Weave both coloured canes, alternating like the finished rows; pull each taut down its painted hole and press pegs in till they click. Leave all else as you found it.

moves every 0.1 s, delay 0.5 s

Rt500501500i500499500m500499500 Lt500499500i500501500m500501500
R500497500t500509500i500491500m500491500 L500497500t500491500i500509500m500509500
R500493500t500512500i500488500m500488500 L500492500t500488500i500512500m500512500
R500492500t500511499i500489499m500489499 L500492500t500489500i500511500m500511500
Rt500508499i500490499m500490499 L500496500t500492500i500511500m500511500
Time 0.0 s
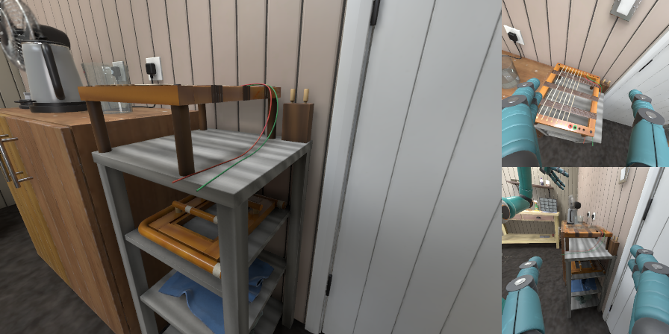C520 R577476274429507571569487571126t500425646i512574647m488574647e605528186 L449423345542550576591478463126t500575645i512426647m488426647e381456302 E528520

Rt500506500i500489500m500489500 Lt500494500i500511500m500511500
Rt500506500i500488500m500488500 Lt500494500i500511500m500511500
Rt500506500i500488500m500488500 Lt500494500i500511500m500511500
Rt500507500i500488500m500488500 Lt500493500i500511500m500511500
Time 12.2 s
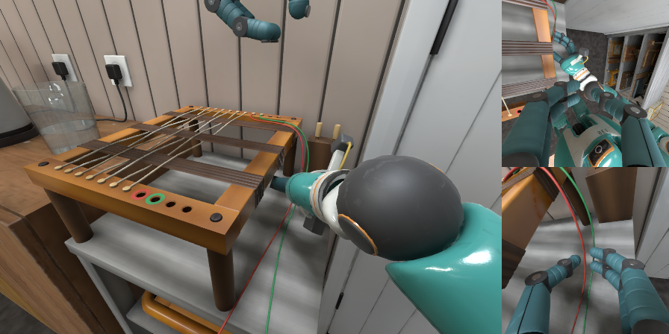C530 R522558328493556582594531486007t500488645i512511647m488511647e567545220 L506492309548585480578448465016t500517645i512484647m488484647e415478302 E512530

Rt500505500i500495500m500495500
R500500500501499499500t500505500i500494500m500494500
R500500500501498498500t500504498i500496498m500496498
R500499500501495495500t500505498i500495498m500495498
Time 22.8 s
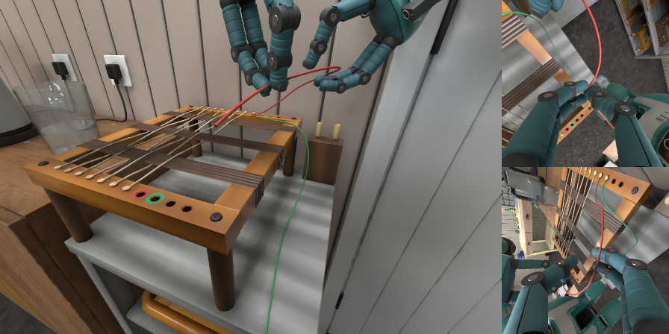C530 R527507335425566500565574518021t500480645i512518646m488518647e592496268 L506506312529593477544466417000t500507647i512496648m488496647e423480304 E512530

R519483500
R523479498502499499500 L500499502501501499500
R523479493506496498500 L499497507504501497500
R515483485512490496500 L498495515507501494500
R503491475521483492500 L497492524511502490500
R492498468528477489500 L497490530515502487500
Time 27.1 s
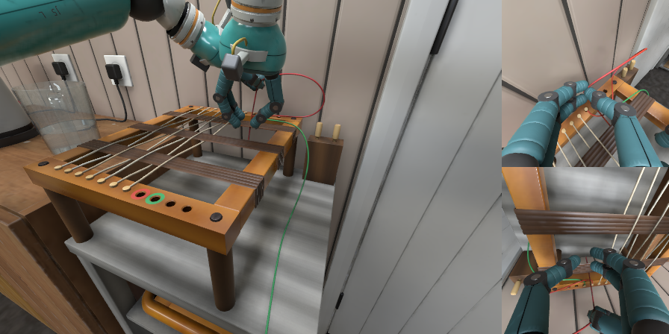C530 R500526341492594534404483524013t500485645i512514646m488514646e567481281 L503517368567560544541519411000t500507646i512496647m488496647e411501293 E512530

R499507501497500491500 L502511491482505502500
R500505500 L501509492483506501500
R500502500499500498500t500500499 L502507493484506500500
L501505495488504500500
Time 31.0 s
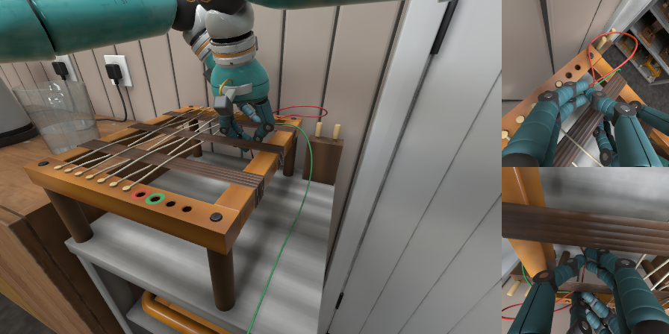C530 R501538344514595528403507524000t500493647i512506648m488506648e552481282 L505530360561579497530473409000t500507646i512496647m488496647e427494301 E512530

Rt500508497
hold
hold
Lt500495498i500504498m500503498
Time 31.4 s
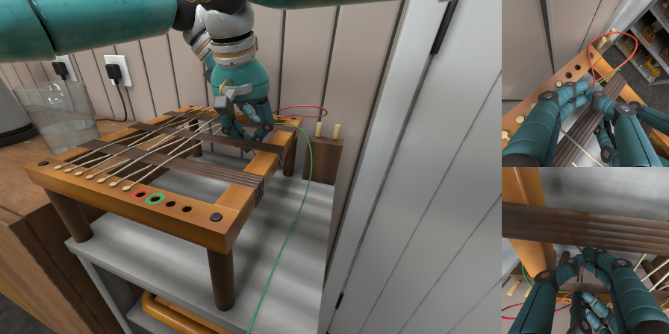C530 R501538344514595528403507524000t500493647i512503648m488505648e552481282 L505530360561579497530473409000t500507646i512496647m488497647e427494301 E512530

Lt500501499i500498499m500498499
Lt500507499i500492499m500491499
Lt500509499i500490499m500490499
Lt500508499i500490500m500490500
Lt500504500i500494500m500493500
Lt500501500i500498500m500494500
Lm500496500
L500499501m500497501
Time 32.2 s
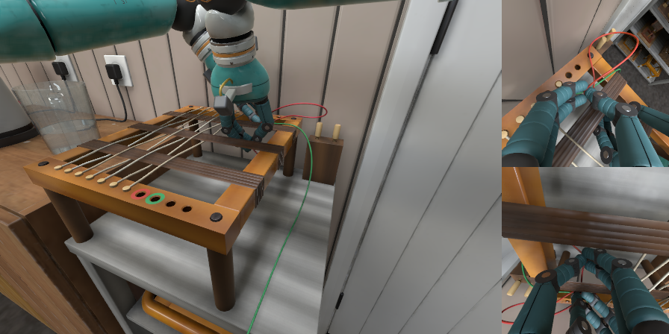C530 R501538344514595528403507524000t500494647i512503647m488505648e552481282 L505530360561579497530473409004t500512646i512491646m488491646e427494301 E512530

Lt500497499i500502500m500501501
R500499500 L498496501m500501500
R500497499 L496493501m500501500
R499492497 L493488499499499500500t500502501i500499501m500499501
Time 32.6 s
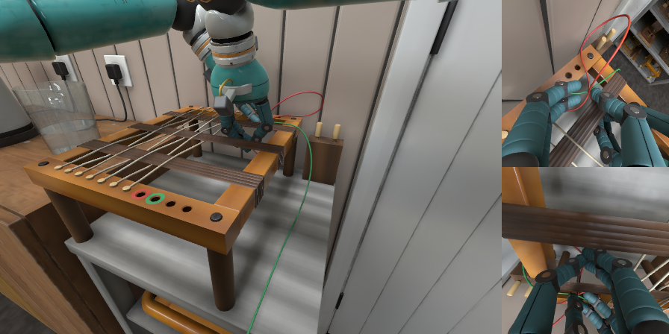C530 R501538344514595528403507524000t500494647i512503647m488505648e552481282 L505530360561579497530473409013t500516645i512486646m488485645e427494301 E512530

R498487495 L490485497497498501500t500502501
R497483493e503488502 L488482493494496503500
R497480490e504487502 L489481486490493505500i500499500e493493501
R496479486 L491481480486490508500
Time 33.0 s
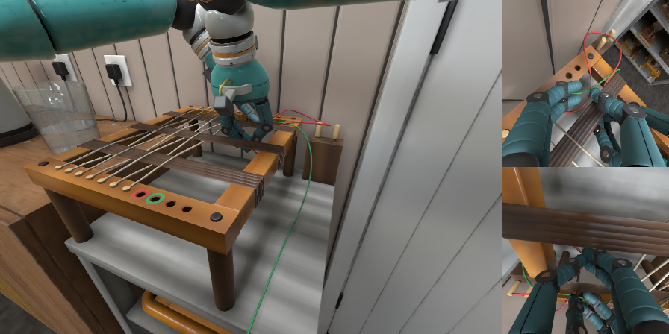C530 R501538344514595528403507524000t500494647i512503647m488505648e552481282 L505528360561579497530473409010t500514645i512487646m488486646e426493301 E512530

R495481481501501502500 L492483475483488510500
R493482477502501505500 L493482473482486511500
R491485473503500508500 L492485471482485512500
R490489471503500510500 L492490470482485512500
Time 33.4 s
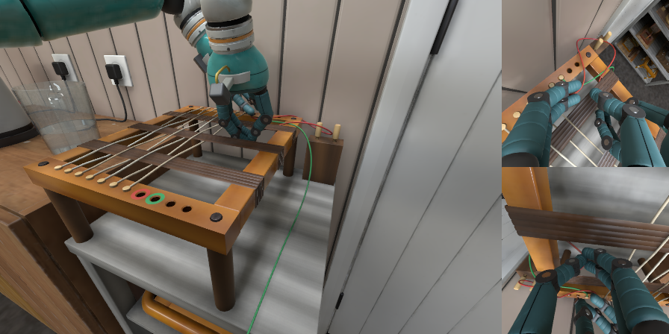C530 R500531341514595529403507524000t500494647i512503647m488505648e554476283 L500521357558581494537467413013t500515645i512486647m488485647e423490301 E512530

R489491469504501511500 L492493470483485513500
R487494469504501512500 L492497471484486513500
R487497470504501512500 L493500475486487512500
R486499471503501512500 L495502481489489510500
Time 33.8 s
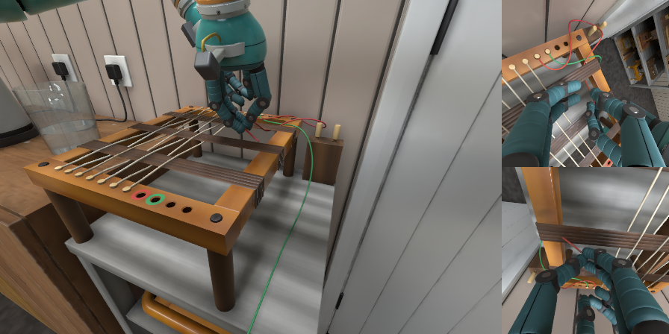C530 R497524333509595531403501525000t500494647i512503647m488505648e560476283 L497515346549586485557455431013t500515645i512485647m488485647e420486302 E512530

R486500472503501511500 L497503489493493507500
R488501477502500509500 L499502495496497503500e499497501
R492501485501500506500 L500501498499499501500
R496501492500500503500
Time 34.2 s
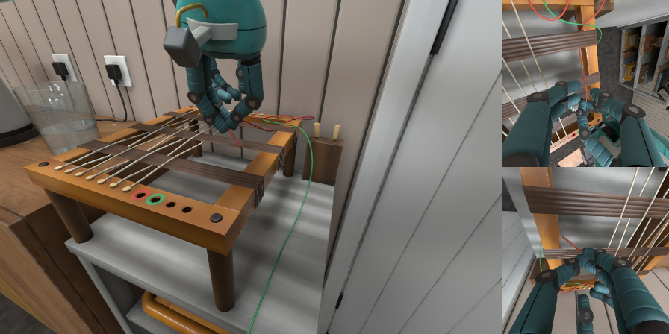C530 R492521320493593537405483525000t500494647i512503647m488505648e567482281 L493513333538589473577454456013t500515645i512485647m488485647e418485302 E512530

R498500496500500502500
hold
R500500500
hold
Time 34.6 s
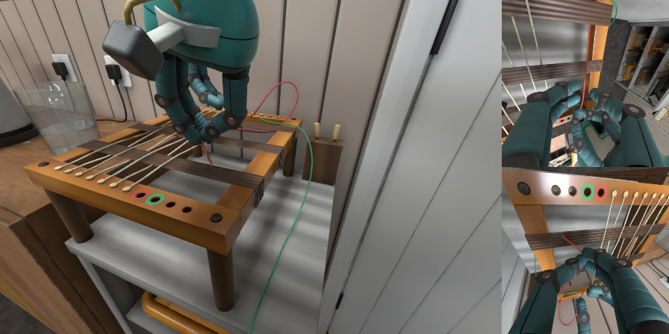C530 R486521309480589541408468525000t500494647i512503647m488505648e570487279 L492514329533589468585457468013t500515645i512485647m488485647e418484302 E512530

hold
L499502498
R500500500501500500500 L499504495500501500500
L498506490500502499500
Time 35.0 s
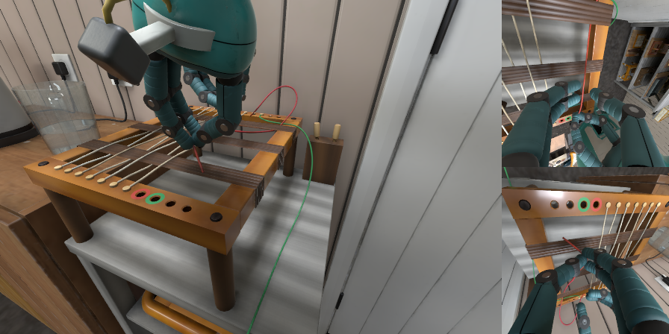C530 R485521308478589541409466525000t500494647i512503647m488505648e570488279 L492514329533589469585458468013t500515645i512485647m488485647e418484302 E512530

L497508486501503499500
L496510485501503499500
L497510485501503500500
L500511487501503500500
L502511491
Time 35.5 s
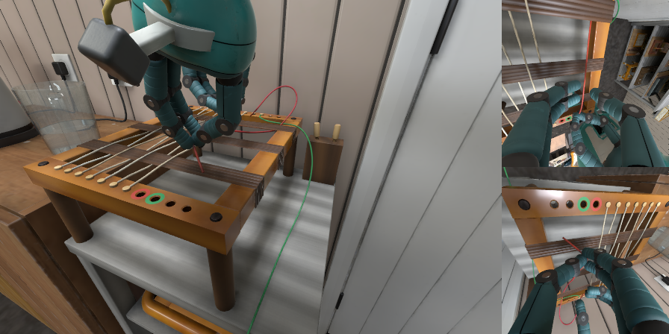C530 R485520308478588542409466525000t500494647i512503647m488505648e570488279 L492515327532589468584457467013t500515645i512485647m488485647e416485301 E512530

L502509495
L502507497
hold
hold
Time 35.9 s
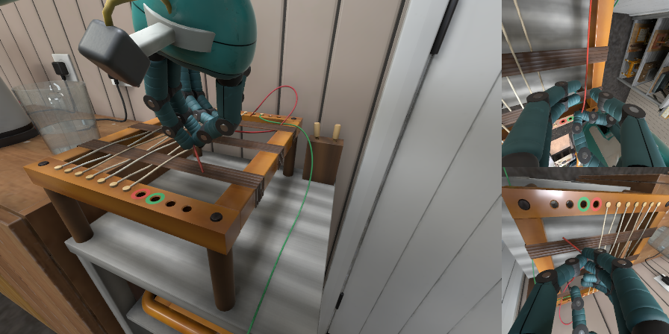C530 R485520308478588542409466525000t500494647i512503647m488505648e570488279 L491520320531590468582458462013t500515645i512485647m488485647e413488299 E512530

hold
Lt500495500i500506500m500506500
hold
Lt500495500i500506500m500506500
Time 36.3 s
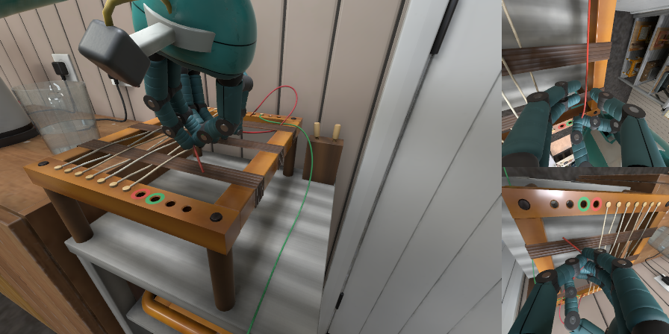C530 R485520308478588542409466525000t500494647i512503647m488505648e570488279 L491523319531589468582458462013t500515645i512485647m488485647e412490298 E512530

Lt500495500i500506500m500506500
Lt500495500i500506500m500506500
Lt500495500i500506499m500506499
Lt500494500i500507499m500507499
Lt500493499
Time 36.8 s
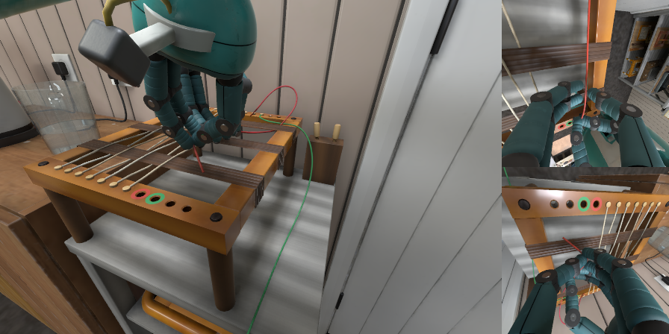C530 R485521308478588542409466525000t500494647i512503647m488505648e570488279 L491523319531589468582458462003t500511645i512491647m488490647e412490298 E512530

Lt500495498i500505498m500505498
Lt500493496i500507497m500506497
Lt500493497m500507497
hold
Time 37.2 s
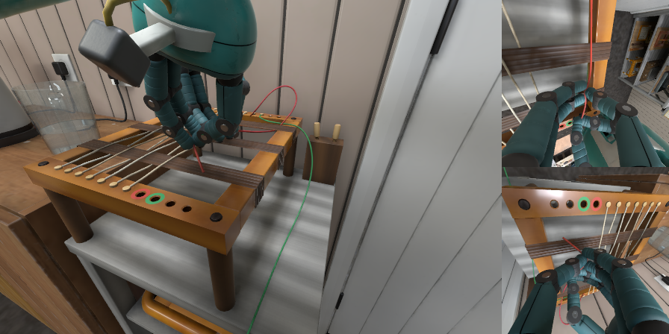C530 R485521308478588542409466525000t500494647i512503647m488505648e570488279 L491523319531589468582458462000t500507647i512495648m488495648e412490298 E512530

hold
hold
Rt500505497i500497498m500496498
Rt500499499i500503499m500502499
Rt500492499i500510499m500508499
Rt500490500i500512500m500510500
Rt500490500i500511500m500510500
R500500500t500495500i500505500m500505500
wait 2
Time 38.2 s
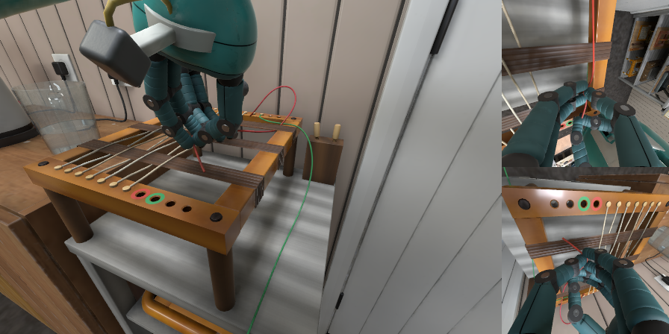C530 R485521308478588542409466525002t500490646i512509646m488509647e570488279 L491523319531589468582458462000t500506647i512496648m488496647e412490298 E512530

hold
hold
R500499499
R501497498
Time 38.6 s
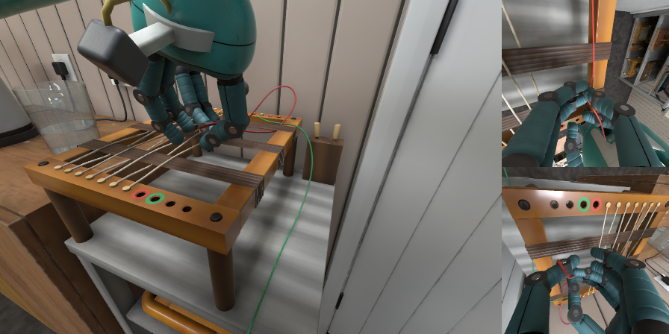C530 R485521308478588542409466525016t500483646i512516646m488516647e570488279 L491523319531589468582458462000t500506647i512496648m488497647e412490298 E512530

R503492496499499500500
R505488494 L500499501502500500500
R510487491496494499500 L499497503505499500500
R517490487491487499500 L498494507509497501500
R525496485485479500500 L498491511515496502500
R532504483480471501500 L498488514520496503500
R532508484480470503500 L497487516522495504500
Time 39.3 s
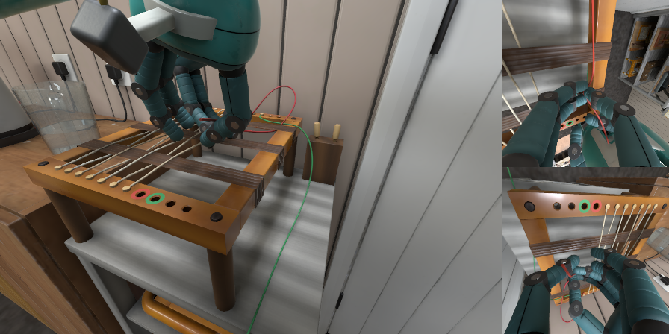C530 R486517306478589541409466524016t500483646i512516646m488516647e571487279 L491523319531590469582458461000t500506647i512496648m488497647e412490298 E512530

R525509488484475504500 L496487517523494504500
R515507492489483503500 L497490517523494503500
R508504496494491501500 L497496517523495503500
R503502498498496500500 L497502517522495504500
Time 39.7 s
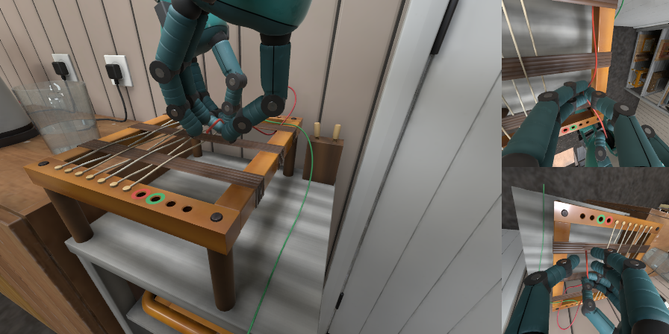C530 R498516298469595509405469499016t500483646i512516646m488516647e583486276 L490518325529595494586471457000t500506647i512496648m488497647e409486298 E512530

L497506517521495504500
L497507514517496503500
L498506508512497502500
L499504504507498501500
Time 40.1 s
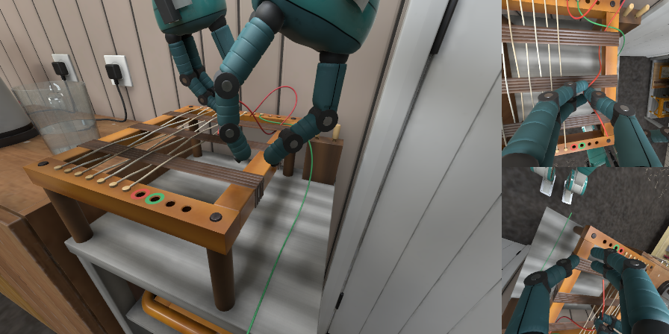C530 R504519295465593489408464484016t500483646i512516646m488516647e589489273 L489515332524594524590488458000t500506647i512496648m488497647e406482298 E512530

L500502502
L500501501501500500500
hold
hold
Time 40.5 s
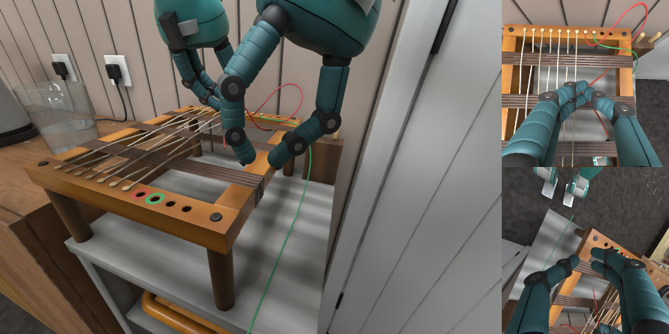C530 R504519294466593489408464483016t500483646i512516646m488516647e589489273 L487517338517585550593503462000t500506647i512496648m488497647e405483297 E512530

hold
Rt500503499i500499500m500498499 L500502498498499501500
Rt500504498i500498499m500497499 L499504496496497501500
Rt500502500i500499500m500499500 L498507491494495502500
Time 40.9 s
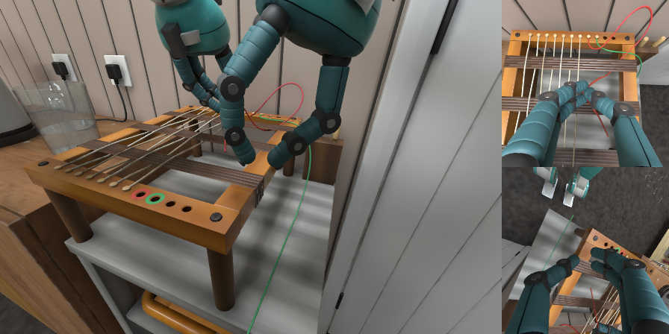C530 R504519294466593489408464483016t500483646i512516646m488516647e589489273 L487518339517584551593504463000t500506647i512496648m488497647e405484297 E512530

Rt500502500i500499500m500498500 L496509487495494503500
Rt500501500i500499500m500499500 L495511484497493505500
Rt500499500i500500501m500501500 L496513482497492507500
L497514482496492508500e515501506
L497513483494491509500e517493508
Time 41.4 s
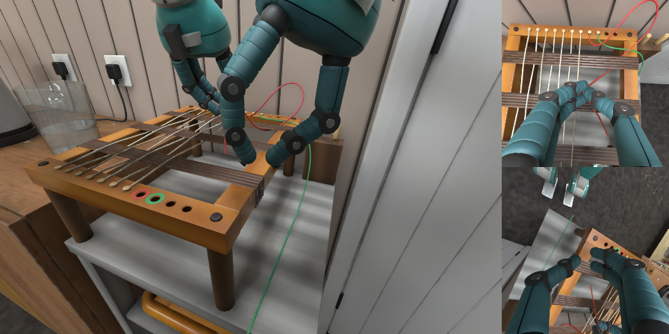C530 R504519294466593489408464483011t500486645i512515646m488514646e589489273 L487520336513588546594504467000t500506647i512496648m488497647e407484298 E512530

L498513485490491511500e520485511
L499512489486493511500e522480512
L501512493484495511500e522479511
L502510496482497510500e522478509
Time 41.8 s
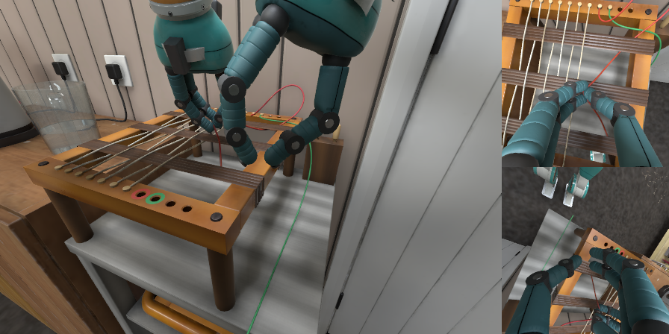C530 R504519294466593489408464483012t500485645i512515647m488514646e589489273 L485525329501590543597511477000t500506647i512496648m488497647e411486299 E512530

L503509498481499508500e521479507
L503510499481501506500e520482506
L503510499480503505500e519489504
L503508498480504503500e517500502
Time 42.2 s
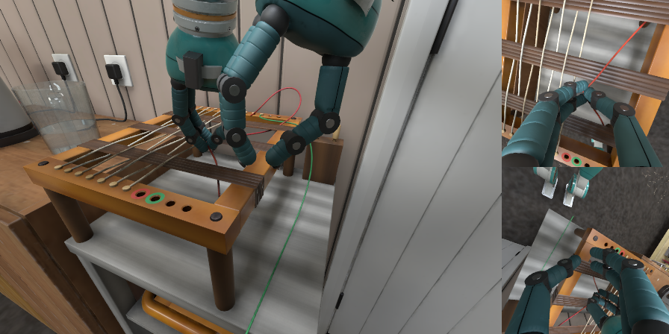C530 R504519294466593489408464483013t500485645i512515647m488515646e589489273 L484531324482595525596523484000t500506647i512496648m488497647e420478304 E512530

L503507496480504500500e513507501
L502509494480505498500e510506501
L502507492481506495500e506502500
L503505491483506492500e502504499
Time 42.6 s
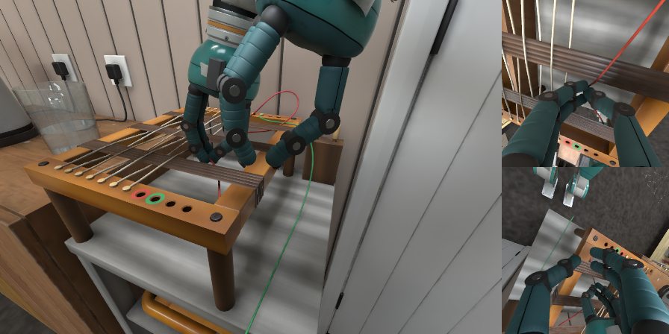C530 R504519294466593489408464483013t500485645i512515647m488515646e589489273 L485535323472596498593527476000t500506647i512496648m488497647e429471307 E512530

L503505490484505490500
R500501500 L502506489485505489500
L502504491488505489500
R499500501499501500500 L502502493491504491500
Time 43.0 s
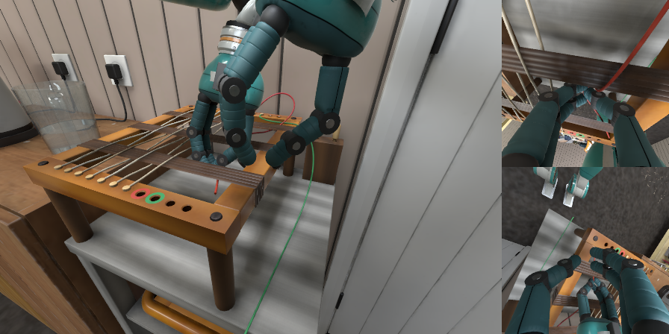C530 R504519294466593489408464483013t500485645i512515647m488515646e589489273 L486538320474592472592515463000t500506647i512496648m488497647e434473307 E512530

R497500501498502497500 L501501496495502494500
R493500502497504493500
R487500504494506488500 L500500500
R483500506492508485500 L500500500500500500500
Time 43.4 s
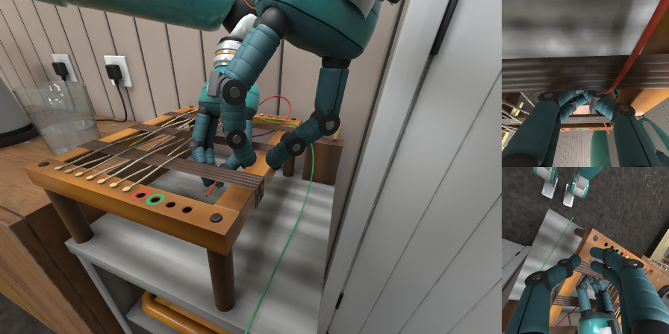C530 R504519295466593489408464483013t500485645i512515647m488515646e589489273 L488540315486587453588490455000t500506647i512496648m488497647e432478306 E512530

R480501507491509483500e458477518
R480502507491510483500e457469516 L500500500
R480503506492509484500e459469512
R482503506494507487500e462475507
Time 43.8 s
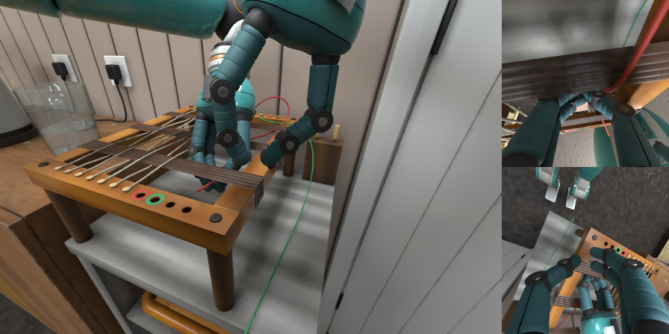C530 R500519296477596484404475492013t500485645i512515647m488515646e582486276 L488540314489586451587485454000t500506647i512496648m488497647e431479306 E512530

R487505505496505491500e471487503
R492503504498503495500
R496502501499502498500
R498501500
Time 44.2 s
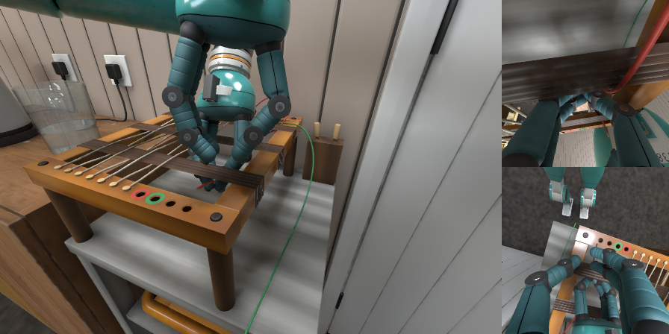C530 R492520298497596473400499507013t500485645i512515647m488515646e564474283 L488540314489586451587485454000t500506647i512496648m488497647e431479306 E512530

hold
R500500500500500500500
R500500500
hold
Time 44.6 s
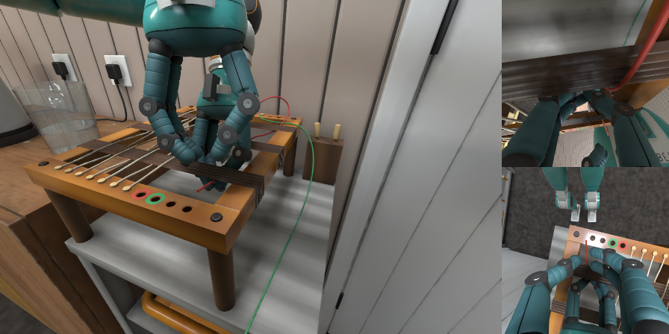C530 R489521299502595470401506511013t500485645i512515647m488515646e555471284 L488540314489586451587485454000t500506647i512496648m488497647e431479306 E512530

hold
R500502499499502500500
R500505498499505500500
R501508497498509500500
R502511496498511500500
R501513496498509500500
R500513495499506500500
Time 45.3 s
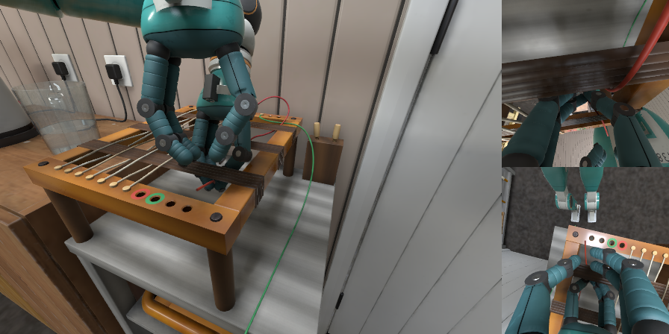C530 R489522299502595469401506513013t500485645i512515647m488515646e554471284 L488540314489586451587485454000t500506647i512496648m488497647e431479306 E512530

R500510496
R500506498
R500503499
hold
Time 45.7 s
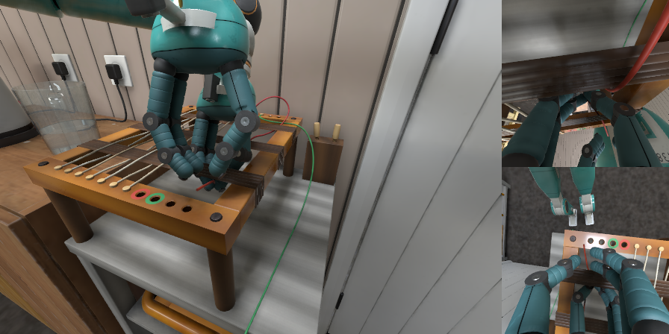C530 R489526298498594467403507525013t500485645i512515647m488515646e557475283 L488540314489586451587485454000t500506647i512496648m488497647e431479306 E512530

hold
hold
Rt500504500i500494499m500496500
hold
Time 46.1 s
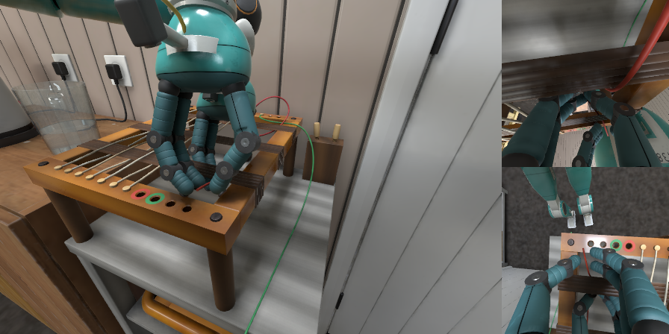C530 R489529296497594467404507528013t500485645i512515647m488515646e558477283 L488540314489586451587485454000t500506647i512496648m488497647e431479306 E512530

Rt500504500i500494499m500496500
Rt500504500i500495500m500496500
Rt500504500i500496500m500496500
Rt500504500i500496500m500496500
Rt500504500i500495500m500495500
Rt500505500i500495500m500495500
